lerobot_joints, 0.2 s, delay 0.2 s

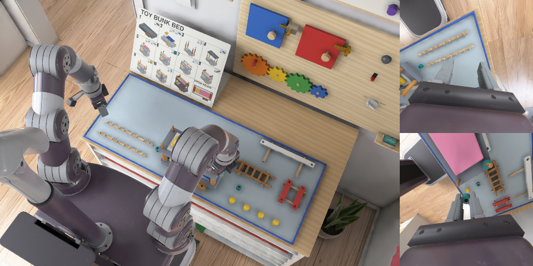R joints 6 3 32 119 -1 25 104, 337 -221 922, 0 -1 -100, 94 -34 1, 19. L joints 23 23 25 112 0 20 -56, 364 317 869, 0 0 -100, 55 83 0, 56. Torso joints 684. Base. Camera -105 -379 2188, 38 21 -90, 47 -88 -1
{"right_j1.pos": 6.3, "right_j2.pos": 3.4, "right_j3.pos": 32.1, "right_j4.pos": 119.2, "right_j5.pos": -1.1, "right_j6.pos": 25.0, "right_j7.pos": 104.5, "right_grip.pos": 20, "left_j1.pos": 22.8, "left_j2.pos": 22.7, "left_j3.pos": 25.1, "left_j4.pos": 112.0, "left_j5.pos": -0.3, "left_j6.pos": 19.9, "left_j7.pos": -56.0, "left_grip.pos": 60, "t1.pos": 684.5, "forward.pos": 0.0, "left.pos": 0.0, "turn_left.pos": 0.0}

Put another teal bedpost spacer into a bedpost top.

{"right_j1.pos": 0.3, "right_j2.pos": 1.6, "right_j3.pos": 31.5, "right_j4.pos": 120.5, "right_j5.pos": -0.1, "right_j6.pos": 26.5, "right_j7.pos": 105.0, "right_grip.pos": 9, "left_j1.pos": 22.8, "left_j2.pos": 22.7, "left_j3.pos": 25.1, "left_j4.pos": 112.0, "left_j5.pos": -0.2, "left_j6.pos": 19.9, "left_j7.pos": -56.1, "left_grip.pos": 60, "t1.pos": 684.5, "forward.pos": 0.0, "left.pos": 0.0, "turn_left.pos": 0.0}
